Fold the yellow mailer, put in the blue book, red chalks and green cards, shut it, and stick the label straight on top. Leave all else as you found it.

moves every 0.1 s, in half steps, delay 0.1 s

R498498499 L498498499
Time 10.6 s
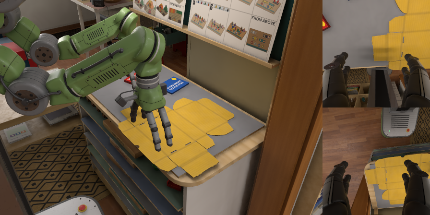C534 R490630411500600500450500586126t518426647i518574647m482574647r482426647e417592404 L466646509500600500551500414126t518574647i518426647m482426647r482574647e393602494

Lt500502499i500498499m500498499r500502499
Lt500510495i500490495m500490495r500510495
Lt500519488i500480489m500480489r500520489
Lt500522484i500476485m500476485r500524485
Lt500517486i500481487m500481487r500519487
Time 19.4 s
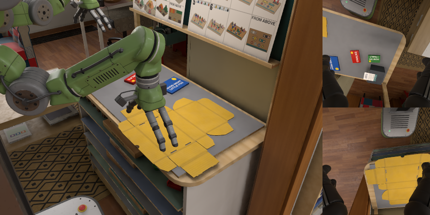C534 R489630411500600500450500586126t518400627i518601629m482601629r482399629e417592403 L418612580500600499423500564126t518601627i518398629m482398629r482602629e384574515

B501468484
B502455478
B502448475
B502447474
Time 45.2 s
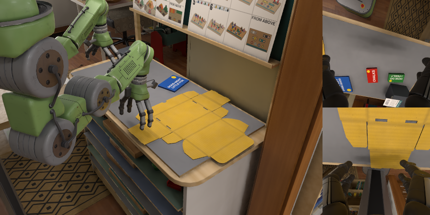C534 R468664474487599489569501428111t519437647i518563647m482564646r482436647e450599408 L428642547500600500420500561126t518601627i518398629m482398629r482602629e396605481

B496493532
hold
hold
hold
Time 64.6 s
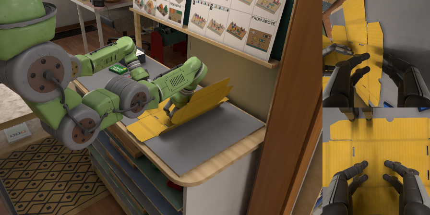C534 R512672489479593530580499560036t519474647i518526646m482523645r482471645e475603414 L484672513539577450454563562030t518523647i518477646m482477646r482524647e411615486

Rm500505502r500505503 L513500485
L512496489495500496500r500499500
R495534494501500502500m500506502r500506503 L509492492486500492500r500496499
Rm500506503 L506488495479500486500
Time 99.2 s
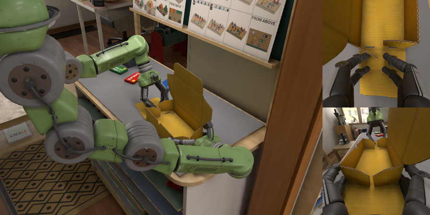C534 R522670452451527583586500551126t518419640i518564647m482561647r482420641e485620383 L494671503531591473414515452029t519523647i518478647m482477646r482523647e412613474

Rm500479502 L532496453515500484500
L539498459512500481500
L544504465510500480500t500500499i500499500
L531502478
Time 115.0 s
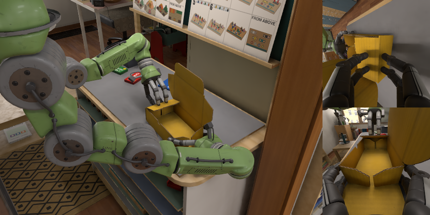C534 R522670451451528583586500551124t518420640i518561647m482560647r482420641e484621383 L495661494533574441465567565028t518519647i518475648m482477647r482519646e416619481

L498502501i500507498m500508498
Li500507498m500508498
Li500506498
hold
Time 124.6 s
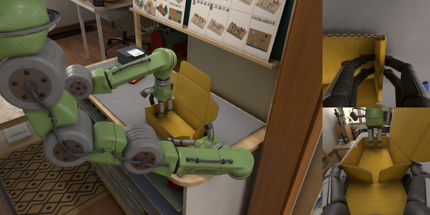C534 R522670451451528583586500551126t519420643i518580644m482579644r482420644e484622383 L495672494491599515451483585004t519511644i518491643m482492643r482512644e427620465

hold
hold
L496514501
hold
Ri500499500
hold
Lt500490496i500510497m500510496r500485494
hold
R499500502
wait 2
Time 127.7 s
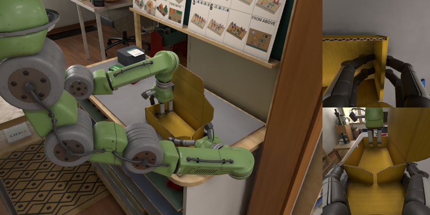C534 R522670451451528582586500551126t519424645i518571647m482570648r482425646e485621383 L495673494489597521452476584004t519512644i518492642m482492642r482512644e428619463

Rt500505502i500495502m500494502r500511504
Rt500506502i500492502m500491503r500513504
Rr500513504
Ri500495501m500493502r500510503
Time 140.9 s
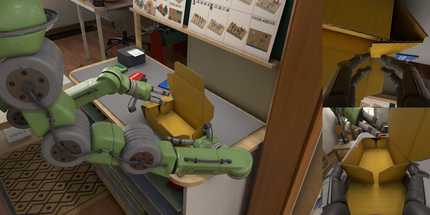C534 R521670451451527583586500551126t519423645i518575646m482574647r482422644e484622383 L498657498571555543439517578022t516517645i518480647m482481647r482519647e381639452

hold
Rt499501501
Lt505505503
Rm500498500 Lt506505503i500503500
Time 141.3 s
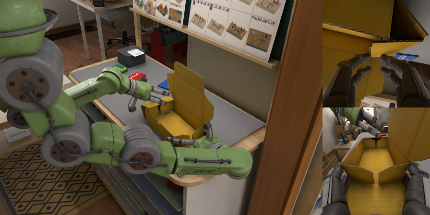C534 R521670451451527583586500551126t518423645i518575646m482574647r482422644e484622383 L498657498571555544439517578022t517517646i518480647m482481647r482519647e381639452

Ri500496502 Lt506506503i500502500
Rt500501500 L502536501t506510502i500498500m500496500r500504500
Ri500495502 L502528501t507511502
L502512501t507511502i500497500m500497500
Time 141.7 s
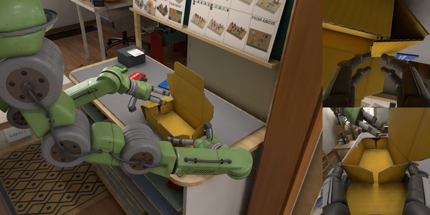C534 R521670451451527583586500551126t518423645i518574647m482573646r482422644e484622383 L498657498571555543439517578028t518523647i518479647m482478647r482522647e381639452

Rt501500500 L501488498492502506500t506507501
Ri500497501m500501500 L494462498489504516500t504499499
L489446501487506530500t501497499i500499500e560482517
L488448505483510539500t498495499
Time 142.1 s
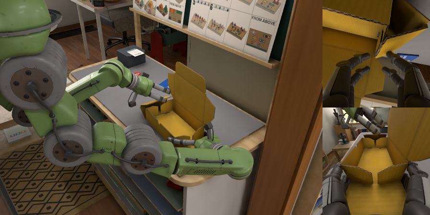C534 R522670451451527583586500551126t519421644i518573647m482573646r482422644e483622383 L497651498565566538440514578036t524529648i518478647m482477647r482523647e387637454

Rt500502501i500498500 L487460511478514541500t496494499
L485476516469516541500
L483488522462518537500t497498499
Ri500499500 L481494524459518534500
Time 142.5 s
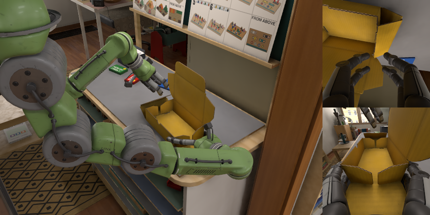C534 R522670451451527583586500551126t519421644i518573646m482574646r482422644e483622383 L494647500548586516445516582030t520523647i518477647m482477647r482523647e402629462

L481496524458518531500
Ri500500501 L480496525458518530500
L480498525457520527500
Rt499502501 L480504525455518518500
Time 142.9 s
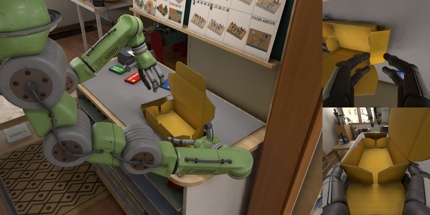C534 R522670451451527583586500551126t519422645i518575646m482574646r482422644e483622383 L490647504529594482451530582031t519523646i518477647m482477647r482523647e412616474

L479512529454514508500
L477520531452510494500
Ri500497501 L478526531451504482500
L481534530453500474500
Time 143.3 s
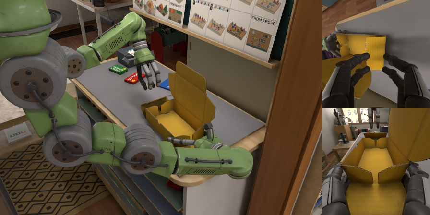C534 R522670451451527583586500551126t518422645i518575646m482574646r482422644e483622383 L486650509529581449459558570031t519523646i518477647m482477647r482523647e414610486

L482538526456500473500
Rt501501500 L486544519461498476500
Ri500497501 L493548508468498480500
L498542499477498487500
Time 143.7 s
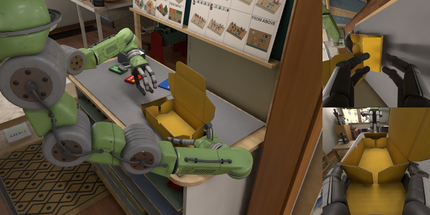C534 R522670451451528583586500551126t519422644i518574646m482574646r482422644e483622383 L484659513541557429471582550031t519523646i518477647m482477647r482523647e412613495

L499532498484500491500
L497520497493500494500
Rt500502501 L497508497499498498500
hold
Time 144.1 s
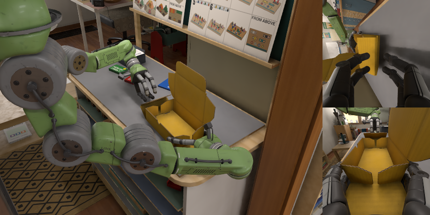C534 R522670451451528583586500551126t519422644i518574646m482574646r482422644e483622382 L484664512544550425475587543031t519523646i518477647m482477647r482523647e413615497

hold
Rt500502501 L501498498500500500500i500501500m500501500r500499500
L504502493t500498500
L509506484498500499500t500492497i500513496m500513496r500488496
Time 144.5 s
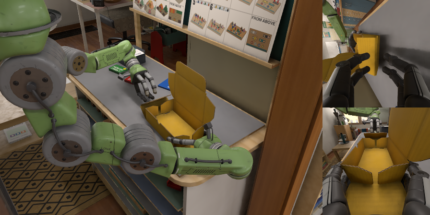C534 R522670451451527583586500551126t519422644i518574646m482574646r482422644e483622383 L484664512544550425475587543030t519523646i518478647m482478647r482522647e413615497

Rt500503501 L514506473497500497500t500498500i500502500m500502500r500498500
L516504467t500497500i500506499m500506499r500495499
Ri500498500 L516498465t500487496i500518493m500518493r500482493
L516490467502500501500t499500500i500501500m500501500r500499500
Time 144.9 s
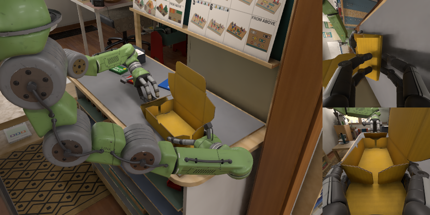C534 R522670451451527583586500551126t519423645i518574646m482574646r482422644e483622383 L488665506545548425476588542012t519515645i518488644m482488644r482513644e413617494

Rt499502501 L516484467509500505500t500504502i500493503m500493503r500507503
Ri500498501 L516484467514500508500i500488504m500488504r500511504
L515488469514502508500m500492502
L512494472512502508500i500498500m500497500
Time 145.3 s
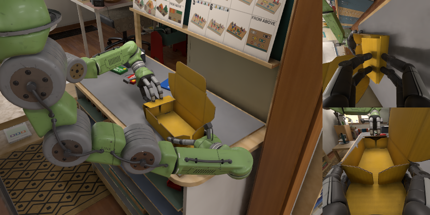C534 R522670451451527583586500551126t518423645i518575646m482574646r482422644e483622383 L492662500542556429472583549023t519519647i518480647m482481647r482520647e413618488

Rt500503501 L512498474514500508500m500500499r500500501
L511498478520500510500m500501500r500499500
Rt501503501 L507500483527500514500
Ri500497502 L504504487534500518500
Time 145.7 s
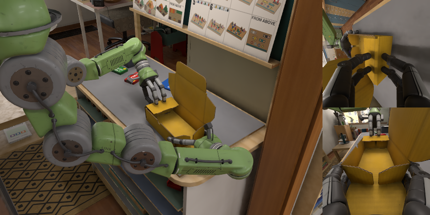C534 R522670451451527583586500551126t518424645i518575646m482574646r482422644e483622383 L494662496537569438465572560023t519519647i518480647m482481647r482520647e414618483

L503508488536500521500
L503512490536500521500i500501500r500499500
Rt500502501 L502514492538500521500
Ri500496502 L502516492538500521500m500501500
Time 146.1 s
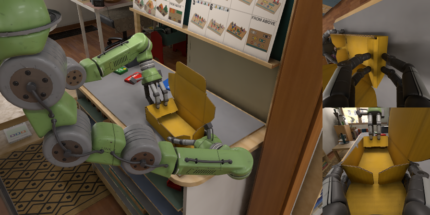C534 R522670451451527583586500551126t519424645i518575646m482574646r482422644e483622383 L495665495524588459456548576023t519519647i518480647m482480647r482519647e416618477

L502514492538500521500
L502514494538500519500
Ri500495501 L502512494538500519500i500502500
L500512494536500519500
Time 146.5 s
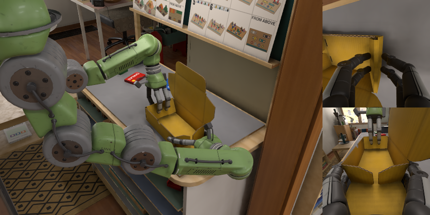C534 R522670451451527583586500551126t519424645i518575646m482574646r482422644e483622383 L495668494510598484451519585023t519519647i518480647m482480647r482519647e420618471

Ri500496501 L500510494530500517500
L499508496521498512500
L501502498511498505500m500502500
L498500499504500501500
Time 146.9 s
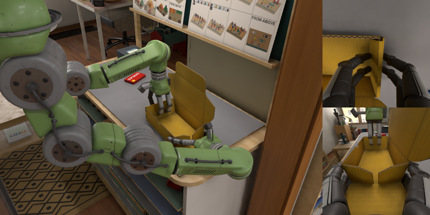C534 R522670451451527583586500551126t519424645i518574646m482574646r482422644e483622383 L495670494500600500449501586022t519519647i518481647m482481647r482519647e423618467

Li500501499m500501499
hold
L498500501
hold
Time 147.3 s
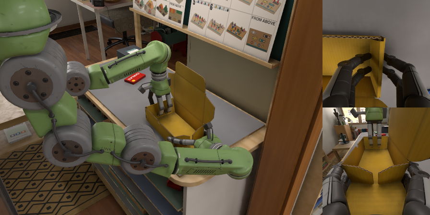C534 R522670451451527583586500551126t519424645i518574646m482574646r482422644e483622383 L495670494500600500449500586022t519519647i518481646m482481646r482519647e423618467

Ri500498501 L498498501503500497500
L498496501507498490500
Ri500499501 L499494502509496482500
L499490502514494473500
L499488504516494467500i500500501m500500501
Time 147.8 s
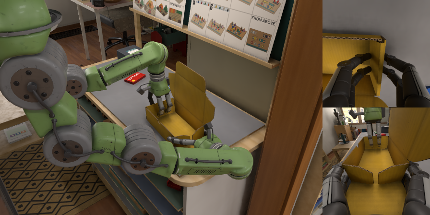C534 R522670451451527583586500551126t519424645i518575646m482574646r482422644e483622383 L496670494509599505448500585022t519519647i518481646m482481646r482519647e417622465

L499488504516494465500
L501490504516492465500
Ri500497501 L501490504516492465500
L499490502516492465500t500498499
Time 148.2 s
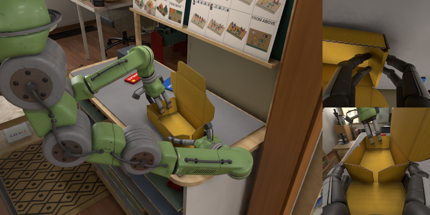C534 R522670451451527583586500550126t519425645i518575646m482574646r482422644e483622383 L497667495532593518444503583025t519521647i518480647m482481647r482519647e404630460

Rt500501500 L499490502514492465500i500502499
L499492502515490463500t499497499
L499490504513490462500i500503499
Rt500500501 L497490503513492462500t500496499
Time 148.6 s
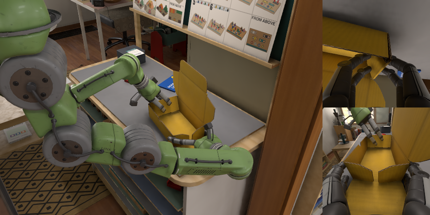C534 R522670451452527583586500550126t519425645i518576646m482574646r482422644e483622382 L498665497552579531440509579025t518521647i518480647m482481647r482519647e392635455

Ri500496501 L499492502513494462500t500495499
L499494502512494466500t500495498
L499494502508496473500
Rt499501500i500496502 L500496500505498483500t500494498
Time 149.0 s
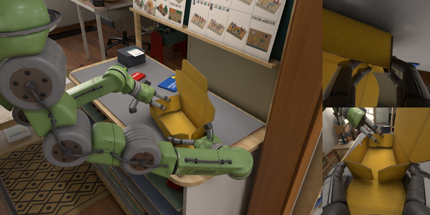C534 R522670451452527583586500550126t519423646i518575645m482574646r482422644e483622382 L498663498568562540439516578024t518521647i518481647m482481647r482519647e382638452

Rt499500499
Rt500499499
Rt500499499 Lt501494499
Li500503499
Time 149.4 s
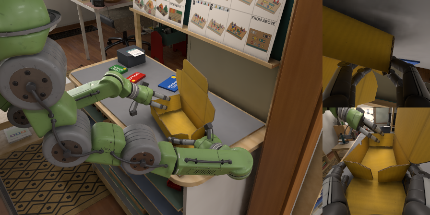C534 R522670451452527583586500550126t518422645i518575646m482574646r482422644e483622382 L499663498571557541440518578024t518520647i518481647m482481647r482519647e380639452

L498498499t500499500i500501500m500506500r500495500
L498498501
L497498503t500500499m500506500r500494500
Rt501502501 L497498503t500499499m500502499r500494499
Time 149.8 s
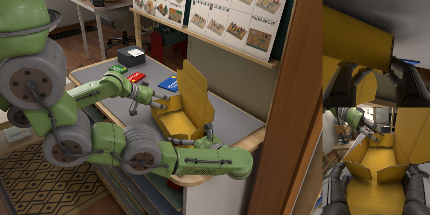C534 R522670451452527583586500550126t518421644i518574646m482574646r482422644e483622383 L498663498571557541440518578025t518521647i518480647m482485647r482515647e380639452

L497498503r500494500
Ri500498501 L497498503r500495500
Rt500502501 Li500502499m500503499r500499499
Rt500503501i500499500 L496498501t500494498i500508497m500509497r500495497
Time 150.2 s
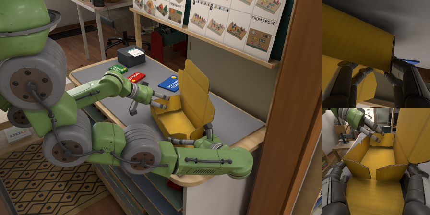C534 R522670451451527583586500551126t519422644i518573647m482574646r482422644e483622383 L498662498571557541440518578026t518522647i518480647m482485647r482510647e380639452

Lt500490497i500514495m500514495r500489495
Lt500488496i500516494m500516493r500486493
Rt500502501i500500501 Li500512496
Rt500502501i500500501 Lt500489496i500506498m500516493r500488494
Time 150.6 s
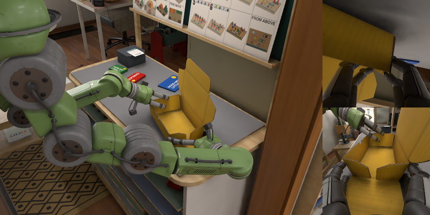C534 R522670451451527583586500551126t519423644i518574646m482574646r482422644e483622383 L498663498571557541440518578016t518520646i518489644m482487646r482508645e380639452

Ri500499500 Li500503499
Rt499503502 L498500499
L498504499499498498500
L498506499
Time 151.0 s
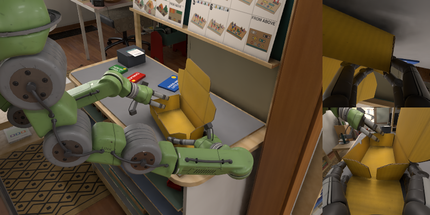C534 R522670451451527583586500551126t518423645i518574646m482574646r482422644e483622383 L498663499571557541440518578015t518520646i518489644m482487646r482508645e380639452

Rt500502501 L498504499
L498504499
Rt500501500i500500501 L498504499
L498504499
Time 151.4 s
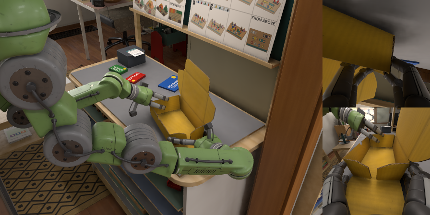C534 R522670451451527583586500551126t518423646i518574646m482574646r482422644e484622383 L498664499571557541440518578015t518519646i518489644m482487646r482508645e380639452

Rt501500500 L498506499
Rt501500500 L498506499
Ri500498500 L498504499
Ri500498500
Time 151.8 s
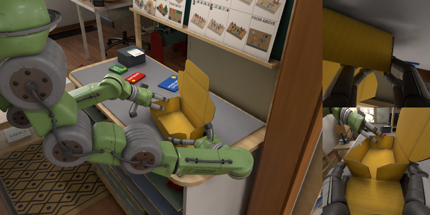C534 R522670451451527583586500551126t519423645i518576646m482574646r482422644e483622383 L498665499571557541440518578014t518519646i518489644m482487646r482508645e380639452

Rt500500499i500498500
Li500502500
hold
Rt500500501
Rt500501501
hold
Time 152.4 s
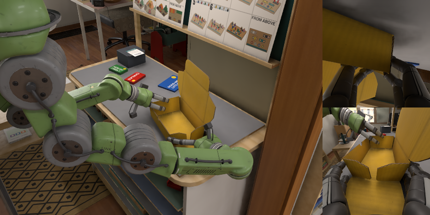C534 R522670451451527583586500551126t519422644i518575646m482574646r482422644e483622383 L498665499571557541440518578014t518519646i518489645m482487646r482508645e380639452

hold
Lt500495499i500501500m500508497r500494498
Lt500501500i500501500m500501500r500499500
Ri500498501 Li500499500m500499500r500501500
Rt499502501 Lt500501500i500498500m500499500r500501500
hold
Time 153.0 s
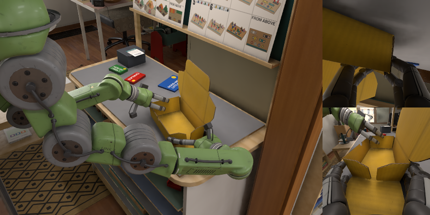C534 R522670451451527583586500551126t519422644i518575646m482574646r482422644e483622383 L498665498571557541440519578018t518521647i518487645m482485647r482510646e380639452

hold
L498500499499500504500t500500499r500500499
Rt500502501 L498500499497502512500
L499502498494504521500
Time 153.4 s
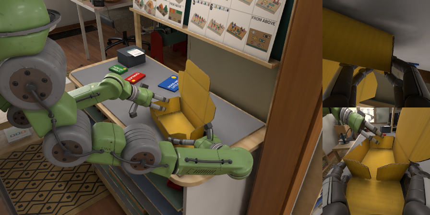C534 R522670451451527583586500551126t518422645i518575646m482574646r482422644e483622383 L498666498569560540440517578020t518522646i518486645m482485647r482511646e381639452

Rt501502501 L497502495489506530500r500499499
L497502495488506534500t500499500i500502499
Rt501501500i500499501 L497502495488506536500t500498500r500498499
L497502495487508538500
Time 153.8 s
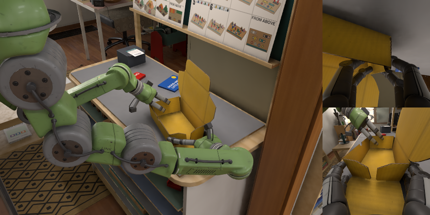C534 R522670451451527583586500551126t519422645i518575646m482574646r482422644e483622383 L497667497555577532440510579021t518522646i518486645m482484647r482512645e391636455

L497502495485508537500r500497499
Ri500498502 L495504494485508537500t500497499i500502499r500496499
Rt500502501i500497502 L496506493483508537500m500501499r500495499
L498506493484508535500i500502500r500494499
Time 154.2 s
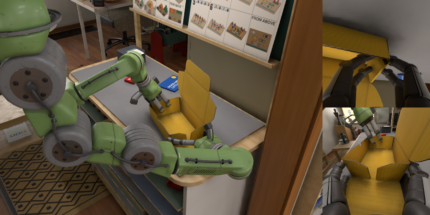C534 R522670451451527583586500551126t519421644i518576646m482574646r482422644e483622383 L496668496535591521443504582019t518522646i518487644m482484647r482513646e403630459

Rt500503502i500496501 L498506493484508535500i500501500
Rt500504502i500496501 L498506493481508536500t501497499i500500501r500492498
L498506493481508536500r500491497
L498506493483506530500t501496499m500502500r500490497
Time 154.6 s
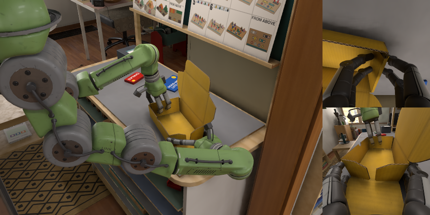C534 R522670451451527583586500551126t518420644i518574647m482574646r482422644e483622383 L496669495512599508447500585019t519522646i518487645m482484646r482514647e417622465

Ri500498500 L496508493485506525500r500489497
L496508493489504516500r500488496
Rt501506503i500499500 Lt500497499r500487496
Le510512503
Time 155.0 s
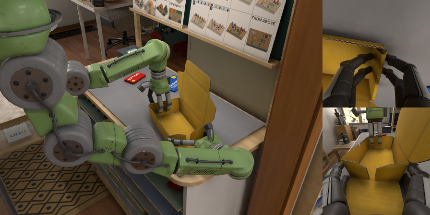C534 R522670451451527583586500551126t518419643i518573646m482574646r482422644e484622383 L495669495501600501449500586018t519521646i518487645m482484646r482514647e423617468

Ri500501500 Lm500503500r500486495
Lr500486495
Lt499498499r500485494e506508502
hold
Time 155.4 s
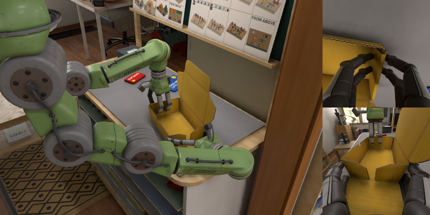C534 R522670451450527582586500552126t518419644i518574646m482574646r482422644e484622383 L495669495501600501449500586017t519520646i518487645m482485647r482513646e423618468

Ri500501500 Lr500484494
Rt501507503 Lt500499500
R496500501498506499500t501503501i500504498m500504498r500497498 L500504494498504499500r500484494
R496500499498510499500t501498497i500510494m500511494r500492495 L501504496498510499500r500483494
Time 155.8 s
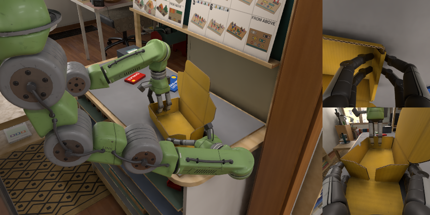C534 R522670451451528583586500551126t519419643i518576646m482575646r482421644e483622382 L495669495501600501450500587017t518520646i518487645m482485647r482512646e423618468

R495498496498514499500t501490491i500515489m500516489r500487490 L502502499498516499500t501500500
R496498493500516500500t500484486i500521485m500520487r500483489 L503500503500518500500
R496498491500516500500t500486488m500516490r500486491 L503498505500518500500t500499500i500501499
R495498490500514500500t499493494i500509494 L500496506500516500500m500504499r500492496
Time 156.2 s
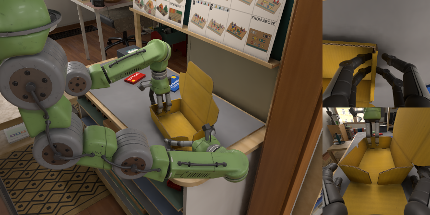C534 R522670449460528587591500542126t519404630i518596633m482595633r482404633e476624380 L496669495500600500461500592019t519519646i518484646m482483647r482505644e424618468

R494498492500514500500t499498499i500503498 L500496506500514500500t500498500m500504498r500493496
R496498493502514501500 Li500504498r500494496
R496498493502510501500 Lm500505498r500495497
Li500501500m500506498r500497498
